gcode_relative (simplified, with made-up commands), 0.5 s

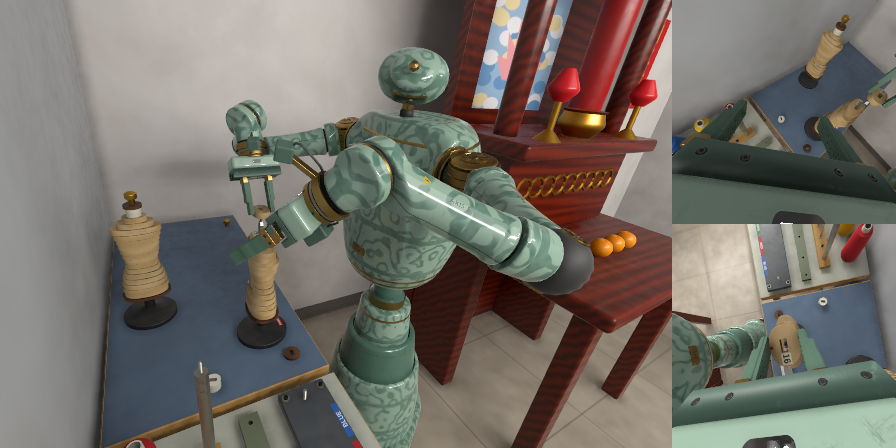R 438 -14 1172, 1 46 -89, 100 -2 0, 38. L 537 245 1237, 49 -60 -64, -77 -64 1, 99. Base. Camera 696 691 1485, -51 -76 -42, -85 52 8

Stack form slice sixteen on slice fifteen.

T1 G91 G1 X-0.2 Y0.4 Z-41.5 A0.0 B0.0 C0.0 S34.3
